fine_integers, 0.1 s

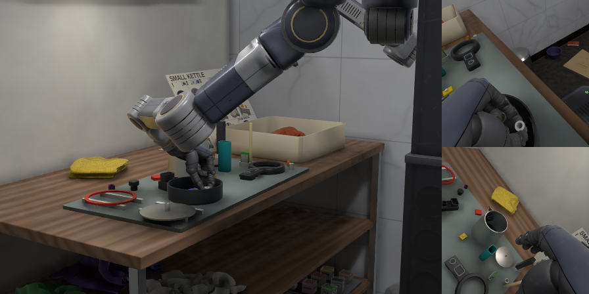R 439 -299 331, 0 0 -100, 92 39 0, 96, tips 15 -12 123, 21 106 124, 4 106 125, -13 107 122, -28 104 102. L 437 43 46, -34 5 -94, 17 98 -1, 3, tips 15 -33 124, 16 -56 126, 6 -45 63, -10 -42 56, -22 -41 51. Base. Camera -445 1311 456, 54 -82 -20, -83 -55 -1
43949,-29912,33129,-17350,-26151,14,9600,1498,-1204,12306,2110,10565,12424,396,10633,12532,-1253,10668,12163,-2814,10436,10222,43712,4321,4564,-2442,-27799,-286,299,1491,-3289,12405,1605,-5633,12558,630,-4543,6307,-976,-4228,5595,-2199,-4138,5090,0,0,0

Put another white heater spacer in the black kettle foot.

43940,-29931,33129,-17351,-26152,12,9600,1492,-1200,12307,2112,10562,12425,393,10631,12533,-1256,10666,12164,-2815,10434,10224,43745,4303,3772,-2429,-27804,-282,3,1680,-4608,11996,1789,-4414,12127,624,-4504,6337,-985,-4246,5576,-2167,-4140,5085,-1,0,1
